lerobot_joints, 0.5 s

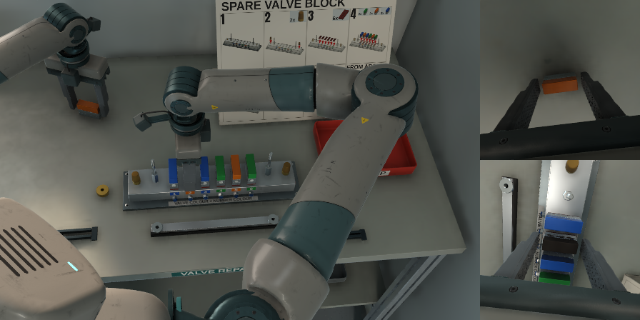R joints 100 42 -107 120 -89 78 -13, 517 -192 873, 0 0 -100, 100 -1 0, 70. L joints 84 8 -88 57 84 -87 -152, 747 36 830, 0 0 -100, -36 -93 0, 70. Torso joints 639. Base. Camera -112 -177 1854, 55 -11 -83, -11 -99 5
{"right_j1.pos": 100.2, "right_j2.pos": 42.3, "right_j3.pos": -106.6, "right_j4.pos": 120.4, "right_j5.pos": -88.6, "right_j6.pos": 77.7, "right_j7.pos": -12.7, "right_grip.pos": 55, "left_j1.pos": 84.0, "left_j2.pos": 8.5, "left_j3.pos": -88.2, "left_j4.pos": 57.5, "left_j5.pos": 84.3, "left_j6.pos": -87.2, "left_j7.pos": -152.1, "left_grip.pos": 54, "t1.pos": 638.7, "forward.pos": 0.0, "left.pos": 0.0, "turn_left.pos": 0.0}

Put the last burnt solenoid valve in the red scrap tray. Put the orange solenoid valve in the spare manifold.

{"right_j1.pos": 100.6, "right_j2.pos": 42.2, "right_j3.pos": -106.3, "right_j4.pos": 120.4, "right_j5.pos": -88.0, "right_j6.pos": 78.0, "right_j7.pos": -12.8, "right_grip.pos": 35, "left_j1.pos": 84.0, "left_j2.pos": 8.3, "left_j3.pos": -88.2, "left_j4.pos": 57.1, "left_j5.pos": 84.3, "left_j6.pos": -87.3, "left_j7.pos": -152.3, "left_grip.pos": 34, "t1.pos": 638.7, "forward.pos": 0.1, "left.pos": 0.1, "turn_left.pos": 0.0}
